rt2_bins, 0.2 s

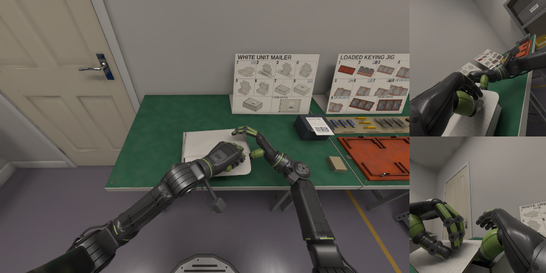R 486 -115 131, 21 94 -27, 64 8 77, 62, tips 15 9 125, 21 86 125, 4 86 125, -13 86 122, -28 88 109. L 415 -113 125, 38 -48 -79, -50 61 -61, 5, tips 15 -37 124, 21 -58 126, 4 -58 125, -12 -58 122, -28 -60 109. Base. Head 0 47. Camera 102 -1 585, 68 0 -73, 0 -100 0

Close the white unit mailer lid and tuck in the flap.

0 128 128 128 128 128 128 96 128 128 128 128 128 128 128 128 128 128 128 128 128 128 128 128 129 144 131 129 123 220 128 128 128 128 128 128 128 128 128 128 128 128 128 128 128 128 128 128 128 128
